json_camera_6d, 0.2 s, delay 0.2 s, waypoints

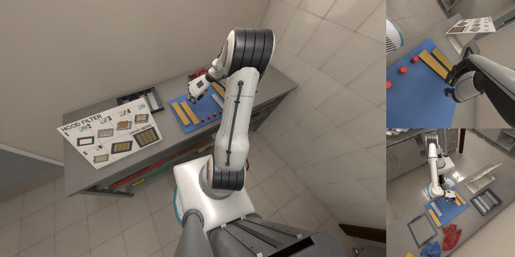R 24 -205 916, -8 21 97, -88 44 -17, 13, tips 21 49 177, 34 84 178, 9 83 177, -14 57 94, -30 55 85. Base. Camera 1640, 0 -50 -87
{"arm": {"position": [0.024, -0.205, 0.916], "rotation": [0.464, 0.873, -0.151, -0.882, 0.440, -0.167], "gripper": 0.013, "thumb": [0.021, 0.049, 0.177], "index": [0.034, 0.084, 0.178], "middle": [0.009, 0.083, 0.177], "ring": [-0.014, 0.057, 0.094], "little": [-0.030, 0.055, 0.085]}, "base": [0.000, 0.000, 0.000]}

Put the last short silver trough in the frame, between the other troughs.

{"arm": {"position": [0.125, -0.202, 0.920], "rotation": [0.478, 0.815, -0.329, -0.878, 0.431, -0.208], "gripper": 0.013, "thumb": [0.021, 0.049, 0.177], "index": [0.034, 0.084, 0.178], "middle": [0.009, 0.083, 0.178], "ring": [-0.014, 0.057, 0.094], "little": [-0.030, 0.055, 0.085]}, "base": [0.000, 0.000, 0.000]}
